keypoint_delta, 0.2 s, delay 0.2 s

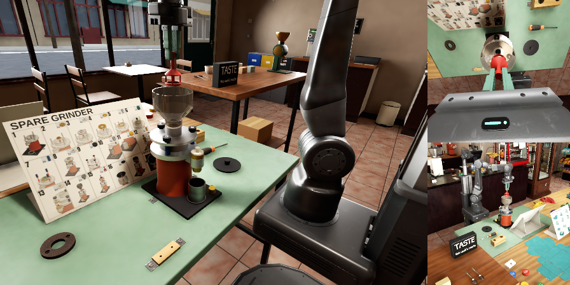R -111 65 687, 1 100 0, 64 -1 77, 14. Base. Camera 515, 2 43 90, 100 -5 0

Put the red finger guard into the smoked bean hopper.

R498552499508499509490500487 B500500500
